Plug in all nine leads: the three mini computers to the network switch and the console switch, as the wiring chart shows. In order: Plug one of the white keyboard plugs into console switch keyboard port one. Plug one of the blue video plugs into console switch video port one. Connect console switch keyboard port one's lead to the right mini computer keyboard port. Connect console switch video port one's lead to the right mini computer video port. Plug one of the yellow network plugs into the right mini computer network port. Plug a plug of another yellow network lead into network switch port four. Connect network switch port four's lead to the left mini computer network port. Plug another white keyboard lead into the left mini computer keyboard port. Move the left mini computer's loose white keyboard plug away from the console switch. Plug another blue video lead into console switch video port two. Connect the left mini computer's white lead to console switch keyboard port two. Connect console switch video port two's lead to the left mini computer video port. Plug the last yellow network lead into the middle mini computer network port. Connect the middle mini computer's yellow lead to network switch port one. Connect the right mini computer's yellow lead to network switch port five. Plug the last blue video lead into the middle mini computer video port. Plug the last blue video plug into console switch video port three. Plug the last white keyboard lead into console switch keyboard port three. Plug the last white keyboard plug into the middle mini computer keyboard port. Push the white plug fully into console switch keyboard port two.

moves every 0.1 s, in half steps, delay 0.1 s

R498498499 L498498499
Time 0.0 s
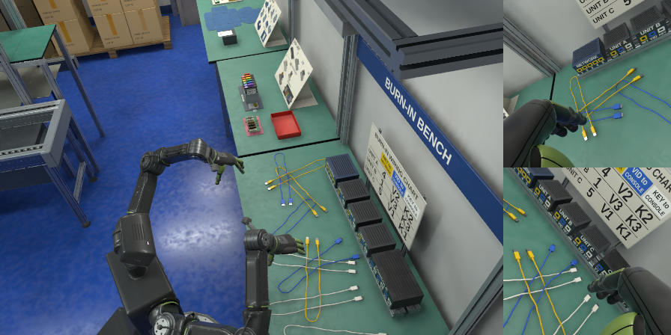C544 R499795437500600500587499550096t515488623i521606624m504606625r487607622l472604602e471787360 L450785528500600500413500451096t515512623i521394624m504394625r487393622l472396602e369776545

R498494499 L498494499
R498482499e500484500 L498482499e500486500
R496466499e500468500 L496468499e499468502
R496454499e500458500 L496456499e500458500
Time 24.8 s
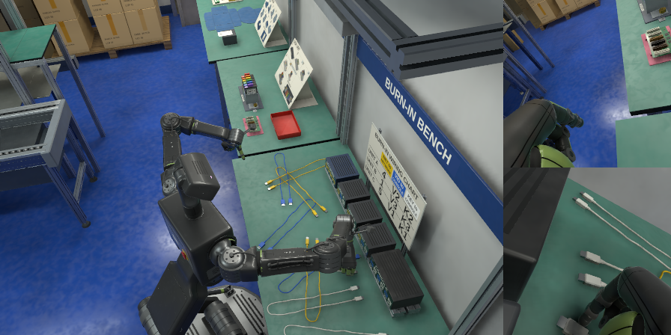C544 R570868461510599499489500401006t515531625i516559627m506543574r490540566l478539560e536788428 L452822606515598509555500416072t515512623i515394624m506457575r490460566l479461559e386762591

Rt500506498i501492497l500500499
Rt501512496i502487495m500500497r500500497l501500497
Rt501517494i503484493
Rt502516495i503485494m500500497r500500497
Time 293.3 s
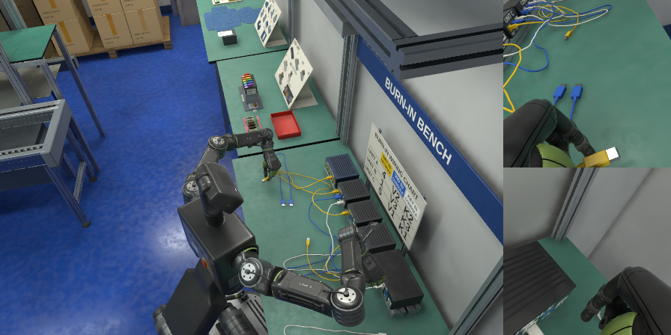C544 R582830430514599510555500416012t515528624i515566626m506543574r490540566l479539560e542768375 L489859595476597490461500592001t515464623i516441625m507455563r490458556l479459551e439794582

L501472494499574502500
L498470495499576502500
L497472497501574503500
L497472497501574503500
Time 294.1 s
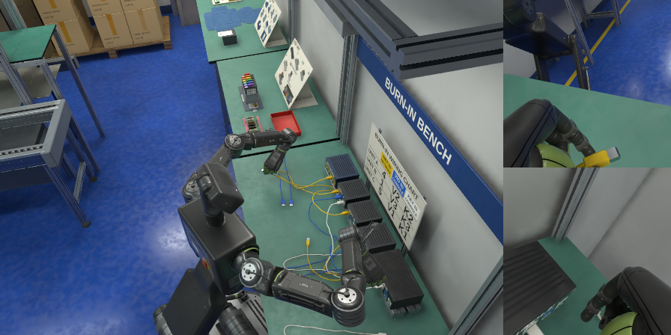C544 R582830430514599510555500416012t515528624i515566626m506543574r490540566l479539560e542768375 L489849595478596517560500580001t515464623i516441625m507455563r490457556l479459551e452786577

L507482514501572503500e508466492
L515486524502572501500e510474493
L521490531500574500500e504478495
L522490534500574500500
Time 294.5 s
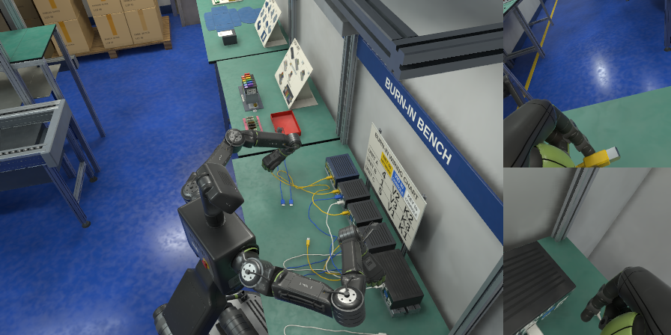C544 R582830430514599510555501416012t515528624i515566626m506543574r490540566l479539560e542767375 L491845599490596527593500536001t515464623i516441625m507455563r490457556l479459551e453778576

L520490533500572500500
L520492533500572500500
L520490535502572501500
L521490536502574501500
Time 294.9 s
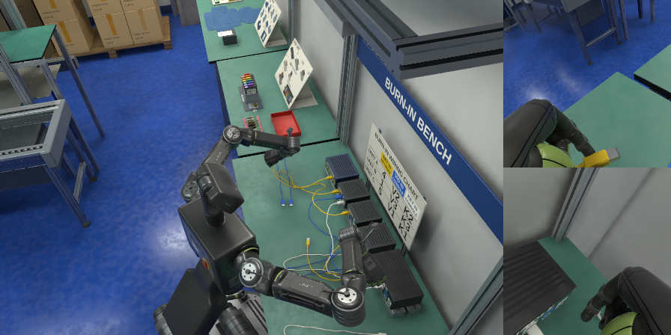C544 R582830430514599510555500416012t515528624i515566626m506543574r490540566l479539560e542767375 L498843607507596528597500475001t515464623i516441625m507455563r490457556l479459551e449772577

L521490536501574498500
L521492536501572498500e445500520
L520492535501570498500e445506520
L519494532500564500500e444516519
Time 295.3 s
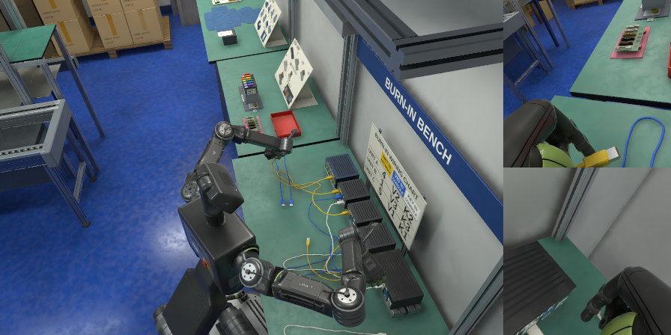C544 R582830430514599510555501416012t515528624i515566626m506543574r490540566l479539560e542767375 L503842614520595522573500432001t515464623i516441625m507455563r490457556l479459551e441771580

L514492524501550498500e456518515
L509496515501532498500
L503496508
L499498502
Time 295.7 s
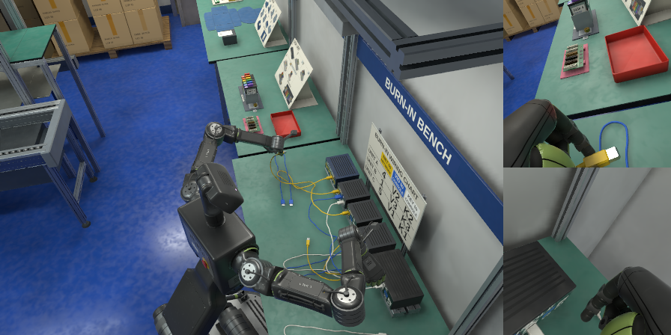C544 R582830430514599510555500416012t515528624i515566626m506543574r490540566l479539560e542767375 L507841619528595513542501409001t515464623i516441625m507455563r490457556l479459551e432773583

hold
L498498499500500500500
hold
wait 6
B500500495
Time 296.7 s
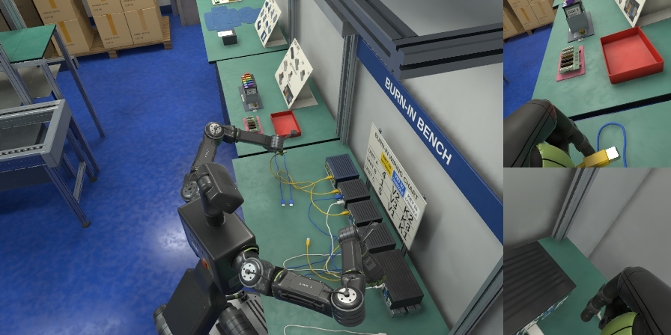C544 R582830430514599510555500416012t515528624i515566626m506543574r490540566l479539560e542767375 L507841619528595513542501409001t515464623i516441625m507455563r490457556l479459551e432773583

B501500481
L498498499 B502499463
B503499449
L499498497500500500500 B504499445
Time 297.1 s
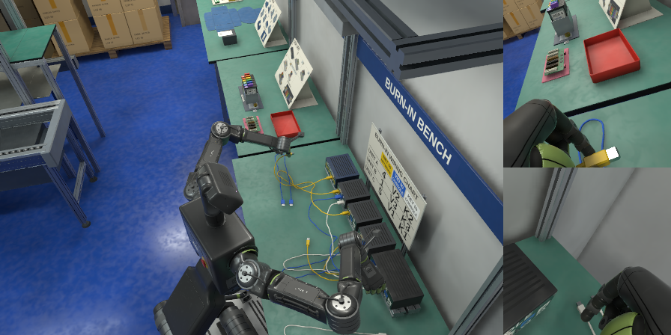C544 R580829420515599508548500412012t515528624i515566626m506543574r490540566l479539560e537767369 L520841614529595511535500406001t515464623i516441625m507455563r490457556l479459551e439773583

B503499449
B502499461
Lt503481492i504521491 B501500479
hold
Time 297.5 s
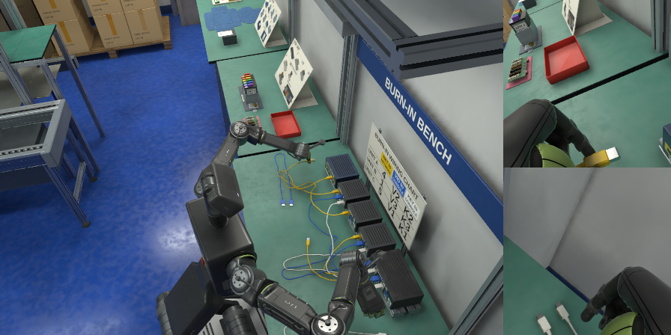C544 R575830400516599507535501406012t515528624i515566626m506543574r490540566l479539560e524768354 L543841600530595507521501402001t515464623i516441625m507455563r490457556l479459551e461773582

hold
hold
hold
hold
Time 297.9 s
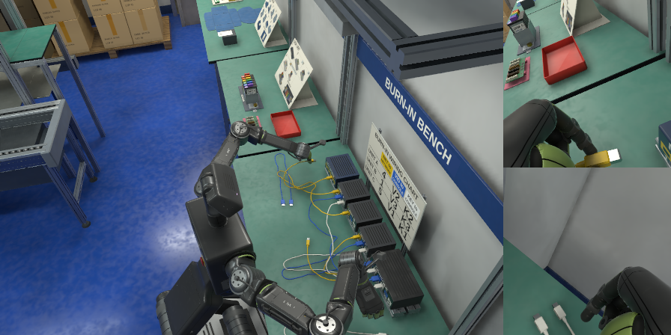C544 R575830401516599507536500407012t515528624i515566626m506543574r490540566l479539560e524767355 L542841601530595507521500402001t515464623i518441625m507455563r490457556l479459551e460773582

hold
Lt504481493
hold
hold
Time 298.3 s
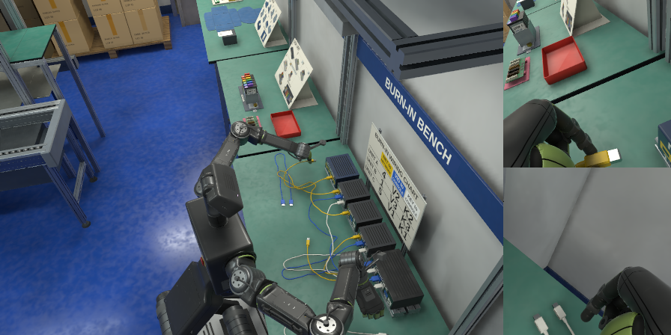C544 R575830400516599507536500407012t515528624i515566626m506543574r490540566l479539560e524767355 L542841601530595507521500402001t516464623i518441625m507455563r490457556l479459551e460773582

L498500500
L498510500
L498522500
L506538501
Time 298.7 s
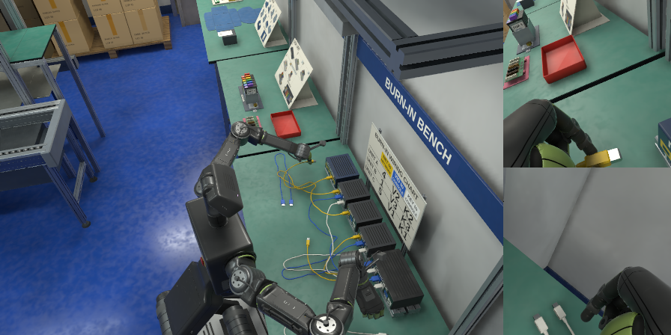C544 R575830400516599507536500407012t515528624i515566626m506543574r490540566l479539560e524767355 L542844601530595507521500402001t516464623i518441625m507455563r490457556l479459551e461774582

L514546503
L520538502
L522524502t505480493
L518514502
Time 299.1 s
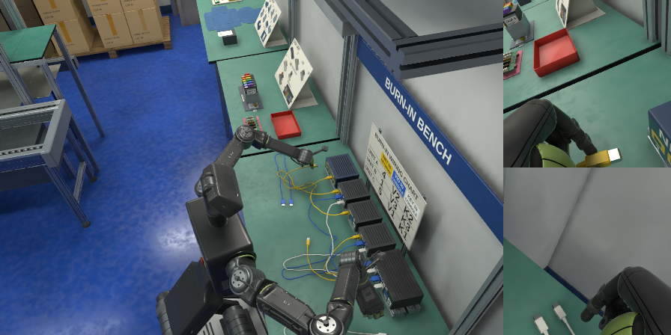C544 R575830400516599506536500407012t515528624i515566626m506543574r490540566l479539560e524767355 L547852602530595507521500402001t516464624i518441625m507455563r490457556l479459551e467779580

L512508502
hold
hold
hold
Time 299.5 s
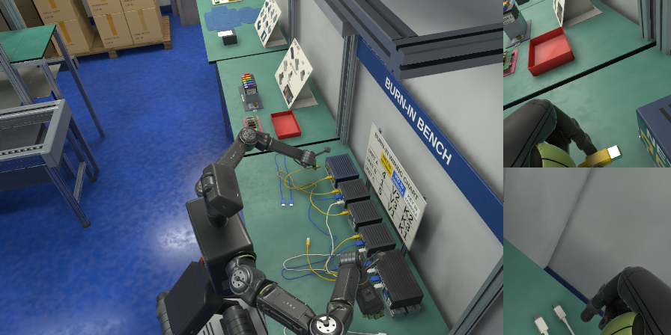C544 R575830400516599507536500407012t515528624i515566626m506543574r490540566l479539560e524767355 L549854602530595507521500402001t518464624i518441625m507455563r490457556l479459551e468780579

L504498501500500498500
L510498500500498498500
L523498499501496496500
L529496500501496494500
L522496500
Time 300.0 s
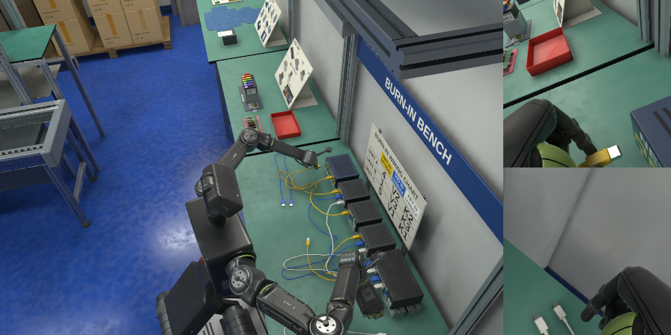C544 R575830400516599507536500407012t515528624i515566626m506543574r490540566l479539560e524767355 L553854602532594508523500403001t518464624i518441625m507455563r490457556l479459551e472781577

L514498501
L508498502
L506498501
L506496501
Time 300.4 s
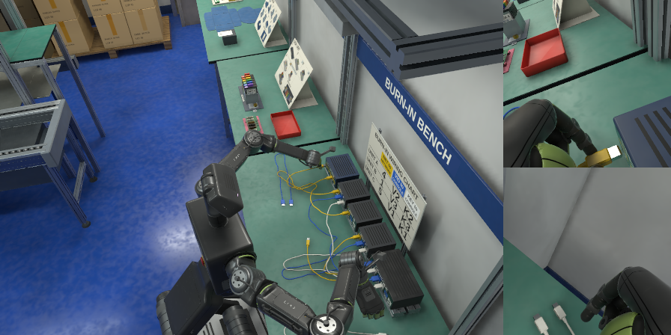C544 R575830400516599507536500407012t515528624i515566626m506543574r490540566l479539560e524767355 L556854602533594508524500403001t518464624i518441625m507455563r490457556l479459551e474782575

L506498501
L504498501
hold
hold
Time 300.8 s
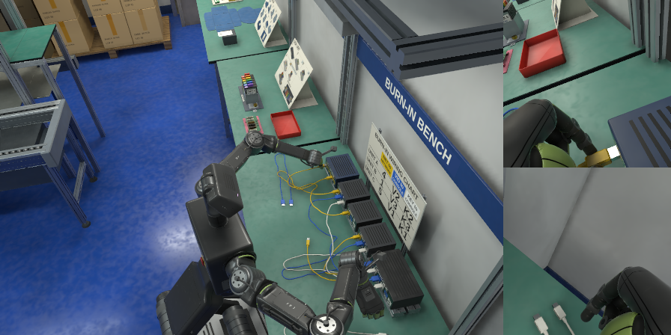C544 R575830400516599507536500407012t515528624i515566626m506543574r490540566l479539560e524767355 L557853603533594508524500403001t518464624i518441625m507455563r490457556l479459551e475782575

hold
L500498500
Lt504474488i503527487
Lt504472486i503529485
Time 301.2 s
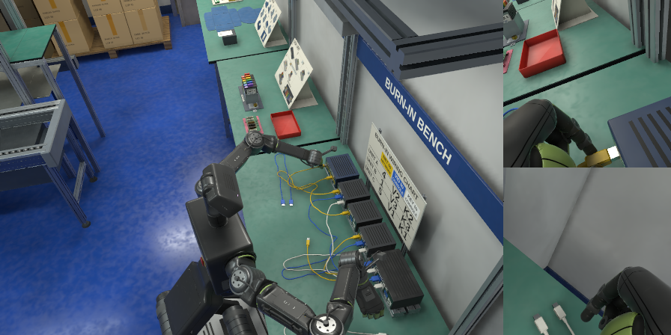C544 R575830400516599507536500407012t515528624i515566626m506543574r490540566l479539560e524767355 L557853603533594508524500403001t518464624i518441625m507455563r490457556l479459551e475782575

L502498498500498498500t505471486i504530485
L504498501500496498500i506529486
L508498502500496498500
L510500500500494498500
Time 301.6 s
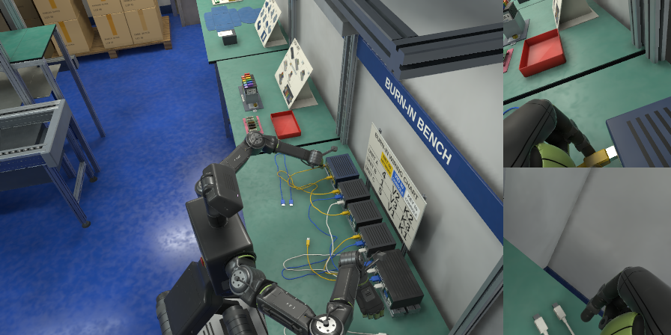C544 R575830400516599507536500407012t515528624i515566626m506543574r490540566l479539560e524767355 L558853602534594509525500403000t517464624i516441625m507455563r490457556l479459551e476782574

L512500500500494498500
L512498500500494498500
L514496501501496496500
L514498501501496496500
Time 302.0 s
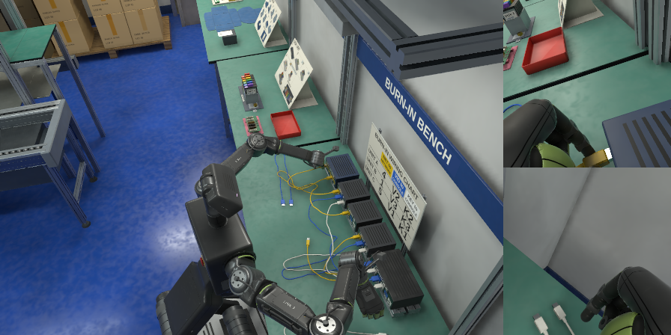C544 R575830400516598507536500407012t515528624i515566626m506543574r490540566l479539560e524767355 L559854603534594510529500404000t515463624i516441625m507455563r490457556l479459551e478783572

L514498501501496496500
L515498499501496496500
L515498499501496496500
hold
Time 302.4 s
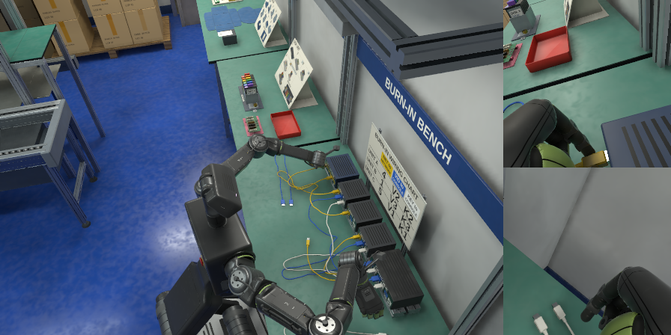C544 R575829400516598507536500407012t515528624i515566626m506543574r490540566l479539560e524767355 L560854603534593512533500406000t513463623i516440625m507455563r490457556l479459551e480784571

hold
hold
L509498498
hold
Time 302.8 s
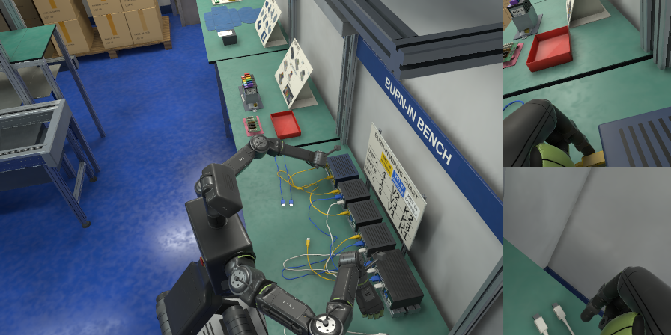C544 R575830400516599507536500407012t515528624i515566626m506543574r490540566l479539560e524767355 L561853603535593513534500406000t514462623i516440625m507455563r490457556l479459551e481784570

Lt510472487i506531484
L507498497500506500500t505486495i503517494
L504498501500512502500t499500500i500501500
L502498502497516504500t500502500i500498500
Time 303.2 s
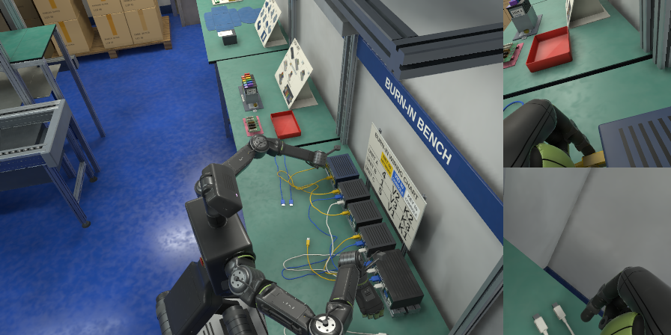C544 R575830400516599507536500407012t515528624i515566626m506543574r490540566l479539560e524767355 L561853603534593512532501405000t514463623i516440626m507455563r490457556l479459551e480784571

L498498502497516504500t500504500i499496500
L494498501500512502500t502507500i500496499m500500502r500501502l500501502
L491496502500508500500i500496500m500503504r500504503l500501504
L493492503500504500500t501505501i500499500m500501507r500501505l500501503
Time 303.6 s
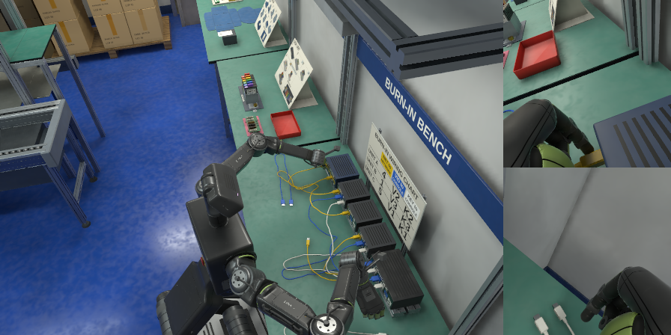C544 R575830400516599507535501406012t515528624i515566626m506543574r490540566l479539560e524767355 L561854603533594508522500402008t514468623i515435625m507455564r490457557l478459552e477783573

L494486501m500500504r500501503l501501505
L482470496500496500500m500500503r500499505
L465448493500492500500m500500502l501501504
L458446467500482500500l500500502
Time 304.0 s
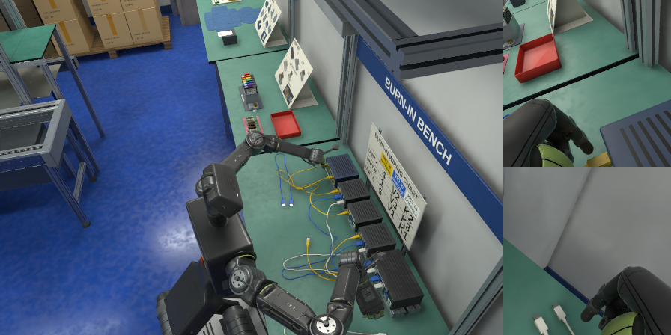C544 R575830400516599507536501407012t515528624i515566626m506543574r490540566l479539560e524767355 L558849603533594508523500403011t514472624i515434626m507457569r490459563l479460558e473779576

L456466424500472500500m500500502r500500502l500500501
L463488390500468500500m500500502e524482480
L470500376500468500500m500500502r500501501e541490470
L475506374500468500500m499500502r500501501e551498461
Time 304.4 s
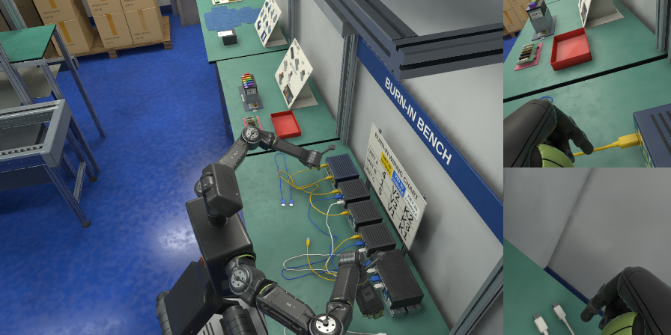C544 R575830401516598506536500407012t515528624i515566626m506543574r490540566l479539560e524767355 L550843589532594514539500408011t514472624i515434626m507457571r490459565l479461559e474775575

L475508372500466500500e554504456
L473508374500466500500m500499502e557512450
L473508372498468500500e559498439
L473508372498468500500m500499501e560482427
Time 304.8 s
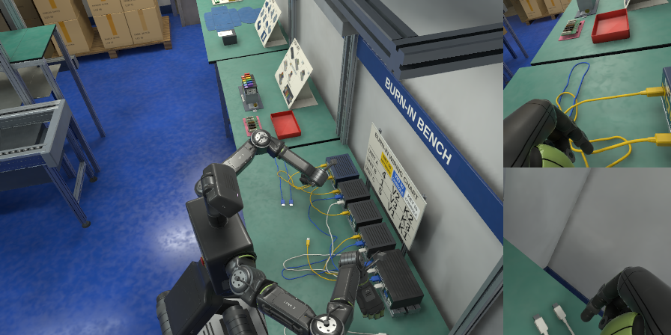C544 R575830400516599507536500407012t515528624i515566626m506543574r490540566l479539560e524767355 L543845559528594522562500422011t514472624i515434626m506457574r490460566l479461559e488775562

L473506374500466500500e557486422
L473506374500466500500e552504423
L473508374498468500500
L475508374498468500500e543512419
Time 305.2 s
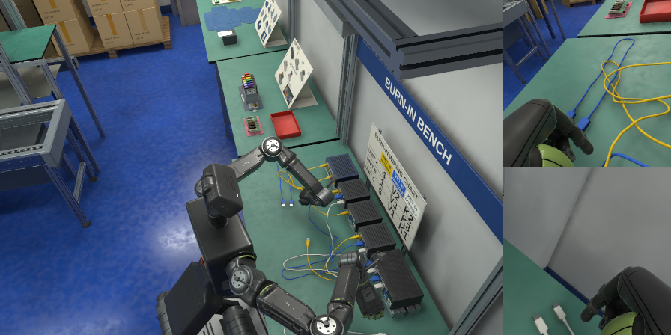C544 R575830400516599507536501407012t515528624i515566626m506543574r490540566l479539560e524768355 L538846536523593528578500437012t514472624i515434626m506456574r490460566l479461559e496773550

L475508374500466502500e541510408
L473506372500466500500e535538419
L473508374498468500500e528574434
L475518393498468500500e520574441
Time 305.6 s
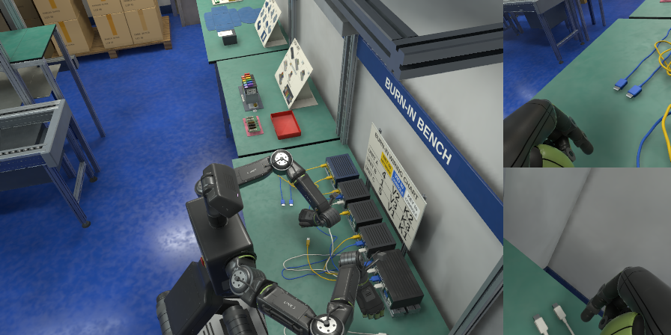C544 R575830400516599507536501407012t515528624i515566626m506543574r490540566l479539560e524767355 L532848505514593533592500460012t514472624i515434626m506456574r490460566l479461559e506782529

L480536418500470500500e511566445
L486544448500476500500e504558462
L492538478498486498500e502546480
L496524497498494498500e499526494
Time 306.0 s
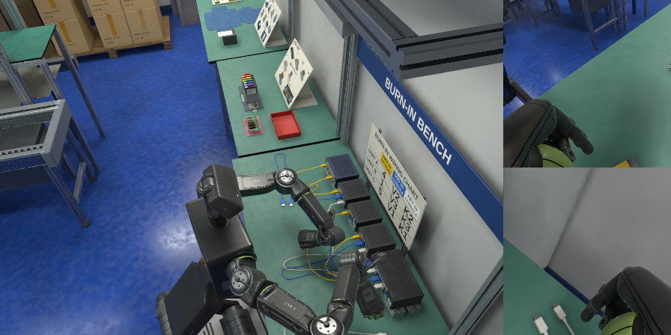C544 R575830400516598507536501407012t515528624i515566626m506543574r490540566l479539560e524767355 L528855489507593536598500480012t514472624i515434626m506456574r490460566l479461559e507794521

L497510504e501514496
hold
L498498502500500500500
hold
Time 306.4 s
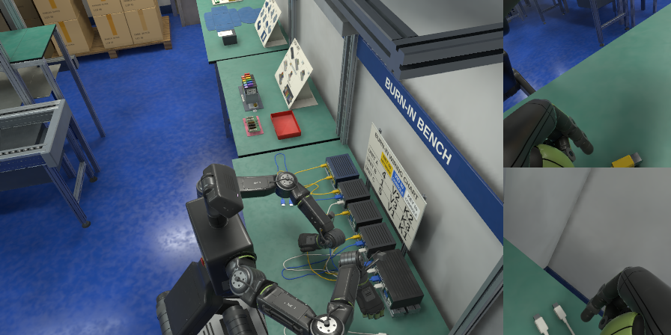C544 R575830400516599507536500407012t515528624i515566626m506543574r490540566l479539560e524767355 L528858490507593535598500481012t514472624i515434626m506456574r490460566l479461559e507796522

L499500506t501502500i500498500
L500506512
L500518522500498500500
L501528533e492526519
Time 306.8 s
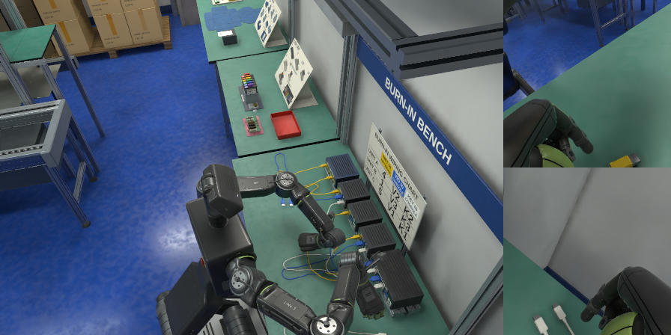C544 R575830400516599507536501407012t515528624i515566626m506543574r490540566l479539560e524767355 L529859491507593535598500481014t515473624i515433626m506456574r490460566l479461559e507797523

L501532535500498500500e492532517
L500528522e494526507
L498522510e498514498
L498518502e499510494
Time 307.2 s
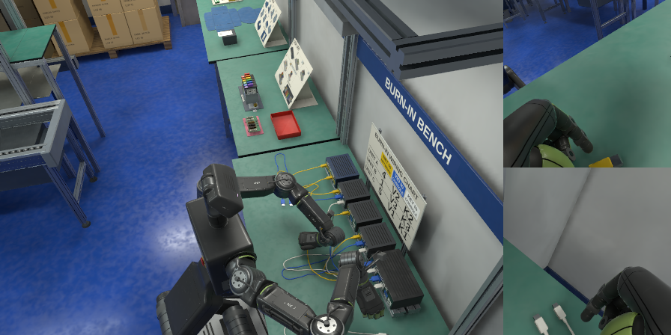C544 R575830400516599507536500407012t515528624i515566626m506543574r490540566l479539560e524767355 L529866497506593536599500483014t515474624i515433626m506456574r490460566l479461559e505802526

L498514500
L498508502
L498504502
hold
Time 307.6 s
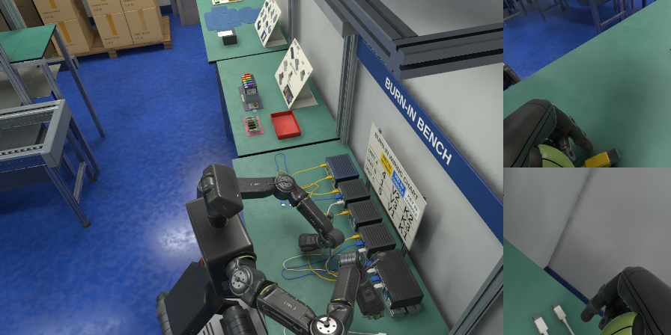C544 R575830400516599507536501407012t515528624i515566626m506543574r490540566l479539560e524767355 L529869497506593536599500483014t515474624i515433626m506456574r490460566l479461559e505804525

hold
Lt499500500
hold
Lt499495500i500505500
L498498502
Li500506500
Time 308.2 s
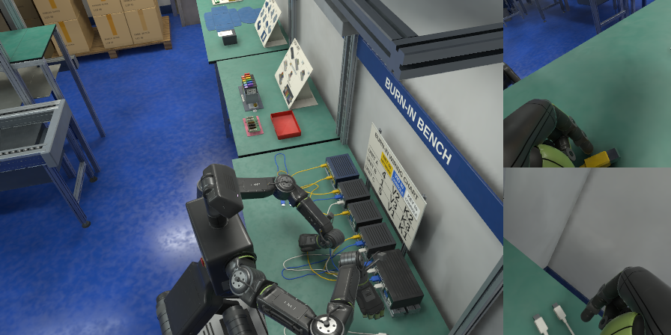C544 R575830400516599507536501407012t515528624i515566626m506543574r490540566l479539560e524767355 L529869497506593536599500483012t516473625i515435626m506456574r490460566l479461559e505803525

Lt499495500i500506500
Lt500495500i501506500
Lt500495500i501506500
Li501503500
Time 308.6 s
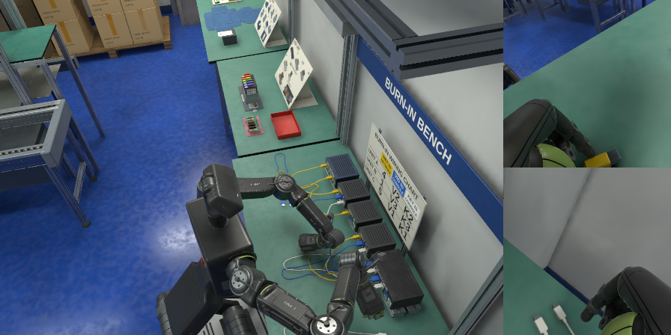C544 R575830400516599507536501407012t515528624i515566626m506543574r490540566l479539560e524767355 L529869497506593536599500483005t515468625i516441626m506456574r490460566l479461559e505803525

Lt500494498i501506498m500500499
Lt501489496i502511495m500500497r500500497l500500498
Lt501485495i502515494
Lt500489497i501510497m500500497r500500497l501500497
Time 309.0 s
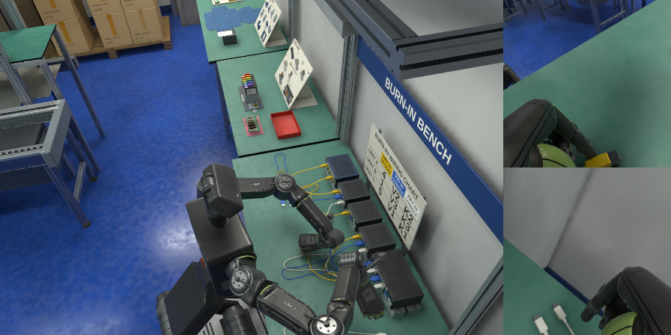C544 R575830400516599507536501407012t515528624i515566626m506543574r490540566l479539560e524767355 L529869497506593536599500483003t516467624i517443625m506456573r490460564l479461558e505803525

L498498502t500493498i500506498m500500497r500500497
Lm500500497l501499498
Lm500500497r500500497l500500498
Lm500500497l500500498
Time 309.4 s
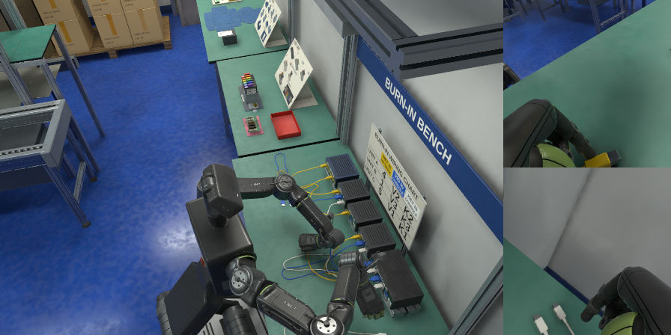C544 R575830400516599507536501407012t515528624i515566626m506543574r490540566l479539560e524767355 L529869497506593536599500483003t515467624i516443625m506456568r491460560l479460555e505803525

hold
Lm500500497r499499499l500499499
L497494504500498500500t501490497i502510497l500499499
L498488508500498498500t501488497i502511496m500499497r500499498l500499498
L501476516499496496500i502512496r500499498
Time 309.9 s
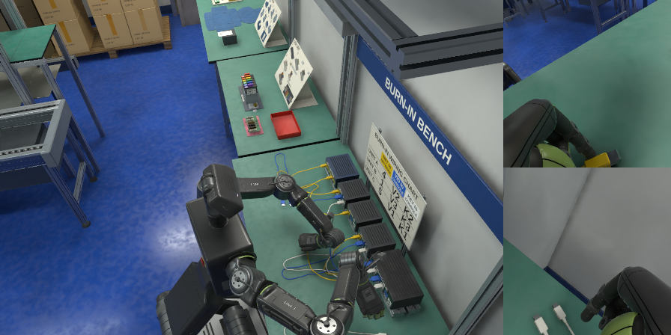C544 R575830400516599507536501407012t515528624i515566626m506543574r490540566l479539560e524767355 L529868497506593536599500484003t515467624i516443626m506455565r490459558l478459553e505803526

L501466527499494496500l500499498
L498468540500494498500t501488496m500500499r500499499e495470536
L497476553500494498500r500499499e494460538
L496486558e495452534
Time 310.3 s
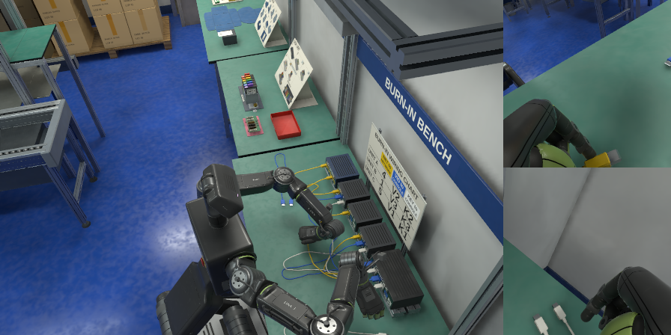C544 R575830400516599507536501407012t515528624i515566626m506543574r490540566l479539560e524767355 L530862504507593536599498487003t515467624i516443626m506455563r490458557l478458551e505799532

L494490558500496500500e491452533
L494492560e489462533
L494492560500496500500
L492492562500496502500
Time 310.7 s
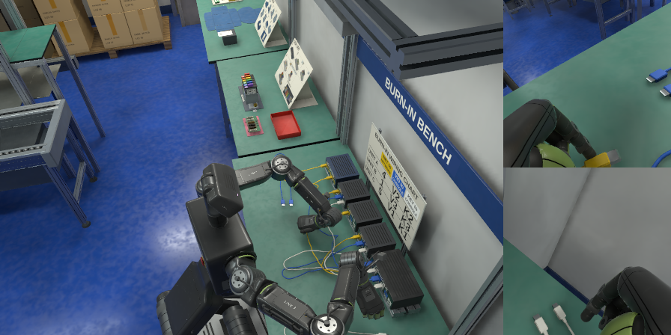C544 R575830400516599507536501407012t515528624i515566626m506543574r490540566l479539560e524767355 L529860517506593536599497490003t515467624i516443626m506455563r490458556l478458551e503789540

L493492562500496500500
L494492560500496500500
L494492560500496500500
Re500502500 L494492560502496500500e485474523
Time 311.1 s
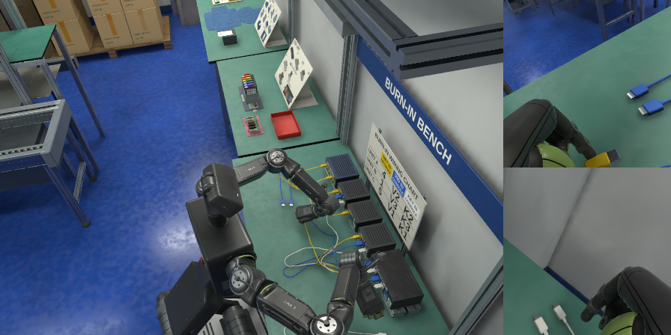C544 R575830400516599507536501407012t515528624i515566626m506543574r490540566l479539560e524767355 L528859530505593536600498493003t515467624i516443626m506455563r490458556l478458551e499787548

L494492560502496500500e486470520
L494490558500496500500
L494492558
L494494548500498500500
